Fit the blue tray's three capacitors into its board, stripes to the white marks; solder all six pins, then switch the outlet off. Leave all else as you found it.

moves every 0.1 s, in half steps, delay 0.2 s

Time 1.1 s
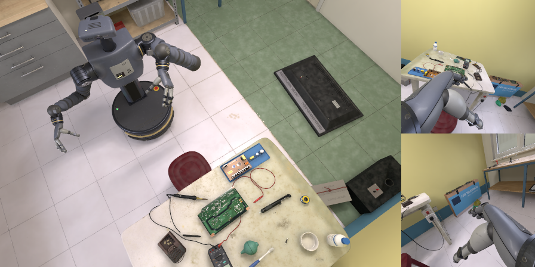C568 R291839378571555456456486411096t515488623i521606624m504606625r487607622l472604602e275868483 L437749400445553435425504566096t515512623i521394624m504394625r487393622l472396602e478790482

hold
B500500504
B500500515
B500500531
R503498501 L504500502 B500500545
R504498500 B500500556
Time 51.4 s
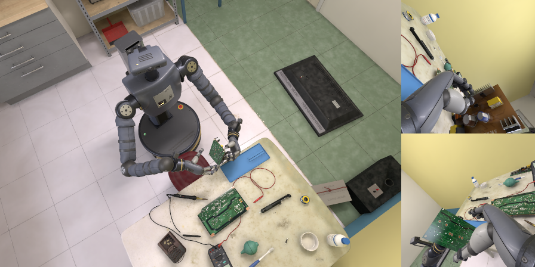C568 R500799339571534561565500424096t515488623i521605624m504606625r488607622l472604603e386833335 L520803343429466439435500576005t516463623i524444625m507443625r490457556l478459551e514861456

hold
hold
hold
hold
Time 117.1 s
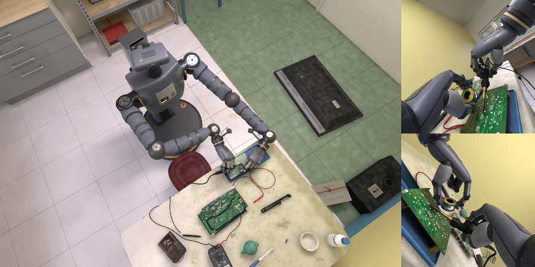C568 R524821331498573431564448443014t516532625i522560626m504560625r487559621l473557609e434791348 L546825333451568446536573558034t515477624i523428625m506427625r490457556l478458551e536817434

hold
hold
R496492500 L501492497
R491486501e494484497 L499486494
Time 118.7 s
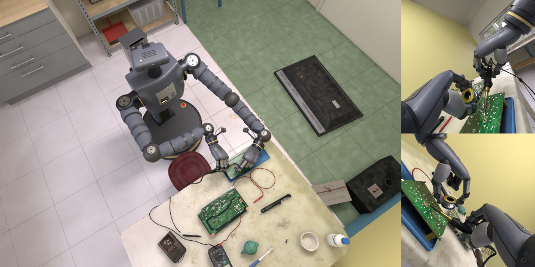C568 R516820332499573432562447442014t516532625i522560626m504560625r487559621l473557609e428790344 L540823333451567444535574558035t516478624i523428625m506428625r490457556l478458551e536825439

R503506501 L501508502
R503506501
R501504502 L499504503
R500504500 L498502504
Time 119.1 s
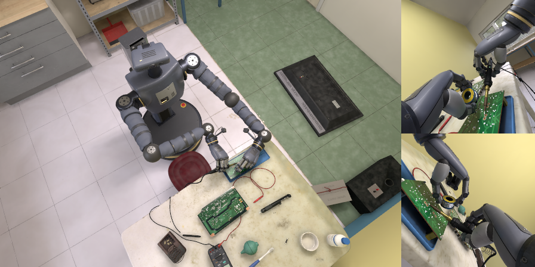C568 R517821332499573432562447442014t516532625i522560626m504560625r487559621l473557609e429790344 L540825333451567444535574558035t515478624i523428625m506428625r490457556l478458551e536825439

hold
R500500500
hold
hold
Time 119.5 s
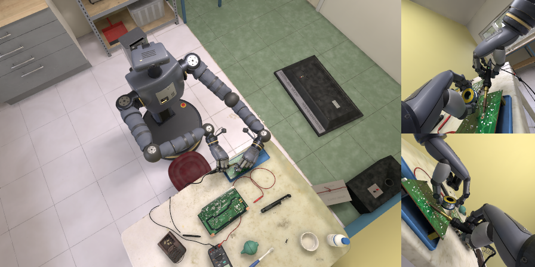C568 R517822332499573432562447442014t516532625i522560626m504560625r487559621l473557609e429791344 L540825334451567444535574558035t515478624i523428625m506428625r490457556l478458551e536826439

hold
hold
hold
Ri498487496m501495498
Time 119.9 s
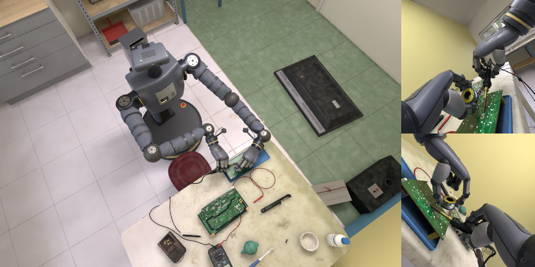C568 R517822332499573432562447442014t516532625i522560626m504560625r487559621l473557609e429791344 L540825334451567444535574558035t515478624i523428625m506428625r490457556l478458551e536826439

hold
hold
hold
hold
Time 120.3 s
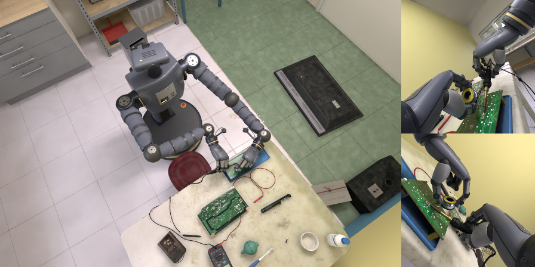C568 R517822332499573432562447442014t515531625i520560626m505560625r487559621l473557609e429791344 L540825334451567444535574558035t515478624i523428625m506428625r490457556l478458551e536826439

hold
hold
Lt500485497
hold
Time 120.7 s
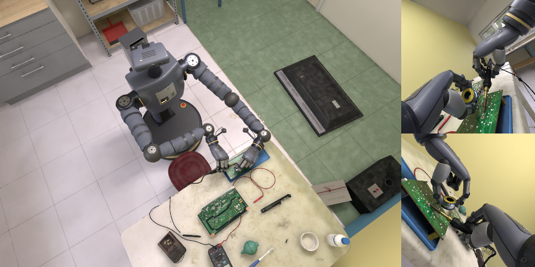C568 R517821332499573432562447442014t515531625i520560626m505560625r487559621l473557609e429791344 L540825334451567444535574558035t515478624i523428625m506428625r490457556l478458551e536826439

hold
hold
hold
hold
